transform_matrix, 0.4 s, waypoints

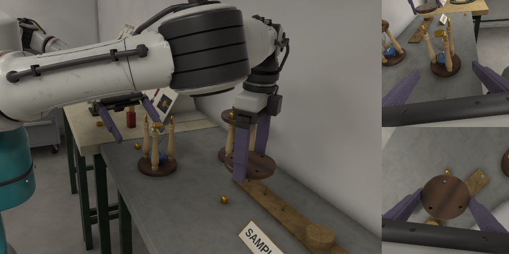R 526 -287 118, 0 -1 -100, 90 44 0, 109. L 438 64 74, 7 -86 -50, -100 -8 0, 128. Base. Camera 65 -721 453, 53 76 -38, 83 -56 4
right matrix: -0.436 0.900 0.001 0.526 0.900 0.436 -0.011 -0.287 -0.010 -0.003 -1.000 0.118; gripper: 0.109
left matrix: 0.041 -0.996 0.074 0.438 -0.502 -0.084 -0.861 0.064 0.864 -0.002 -0.504 0.074; gripper: 0.128
base: 0.000 0.000 0.000

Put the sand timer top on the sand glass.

right matrix: -0.295 0.956 0.001 0.485 0.956 0.295 0.000 -0.153 -0.001 0.001 -1.000 0.163; gripper: 0.100
left matrix: 0.041 -0.996 0.075 0.438 -0.502 -0.085 -0.861 0.064 0.864 -0.003 -0.504 0.074
